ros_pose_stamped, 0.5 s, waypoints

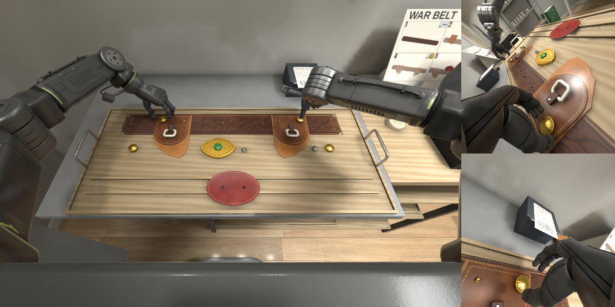R 591 -241 64, 1 0 -100, 88 -47 1, 36, tips 13 15 105, 20 63 106, 6 63 105, -8 34 55, -18 32 50. L 591 231 42, 0 0 -100, 9 100 0, 36, tips 13 -15 105, 20 -64 106, 5 -63 106, -8 -34 55, -18 -33 50. Base. Head 0 58. Camera 124 0 552, 53 0 -85, 0 -100 0
right_pose: {position: {x: 0.5909, y: -0.2407, z: 0.0640}, orientation: {x: 0.858, y: 0.514, z: 0.003, w: 0.001}}
right_gripper: {position: 0.0356}
right_thumb: {thumb_x: 0.0126, thumb_y: 0.0149, thumb_z: 0.1048}
right_index: {index_x: 0.0199, index_y: 0.0631, index_z: 0.1056}
right_middle: {middle_x: 0.0056, middle_y: 0.0631, middle_z: 0.1051}
right_ring: {ring_x: -0.0083, ring_y: 0.0338, ring_z: 0.0552}
right_little: {little_x: -0.0177, little_y: 0.0324, little_z: 0.0496}
left_pose: {position: {x: 0.5911, y: 0.2308, z: 0.0420}, orientation: {x: 0.046, y: 0.999, z: 0.001, w: 0.001}}
left_gripper: {position: 0.0356}
left_thumb: {thumb_x: 0.0131, thumb_y: -0.0153, thumb_z: 0.1048}
left_index: {index_x: 0.0200, index_y: -0.0636, index_z: 0.1057}
left_middle: {middle_x: 0.0051, middle_y: -0.0634, middle_z: 0.1056}
left_ring: {ring_x: -0.0079, ring_y: -0.0336, ring_z: 0.0549}
left_little: {little_x: -0.0179, little_y: -0.0329, little_z: 0.0501}
base: {forward: 0.0000, left: 0.0000, turn_left: 0.000}
head: {pan: -0.002, tilt: 1.011}

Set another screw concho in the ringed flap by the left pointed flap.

right_pose: {position: {x: 0.5907, y: -0.2406, z: 0.0642}, orientation: {x: 0.858, y: 0.514, z: 0.003, w: 0.002}}
right_gripper: {position: 0.0358}
right_thumb: {thumb_x: 0.0125, thumb_y: 0.0151, thumb_z: 0.1048}
right_index: {index_x: 0.0199, index_y: 0.0629, index_z: 0.1056}
right_middle: {middle_x: 0.0055, middle_y: 0.0636, middle_z: 0.1053}
right_ring: {ring_x: -0.0084, ring_y: 0.0338, ring_z: 0.0554}
right_little: {little_x: -0.0183, little_y: 0.0325, little_z: 0.0490}
left_pose: {position: {x: 0.5911, y: 0.2300, z: 0.0636}, orientation: {x: 0.046, y: 0.999, z: 0.000, w: 0.001}}
left_gripper: {position: 0.0360}
left_thumb: {thumb_x: 0.0135, thumb_y: -0.0152, thumb_z: 0.1043}
left_index: {index_x: 0.0201, index_y: -0.0639, index_z: 0.1049}
left_middle: {middle_x: 0.0051, middle_y: -0.0633, middle_z: 0.1056}
left_ring: {ring_x: -0.0080, ring_y: -0.0338, ring_z: 0.0541}
left_little: {little_x: -0.0176, little_y: -0.0329, little_z: 0.0497}
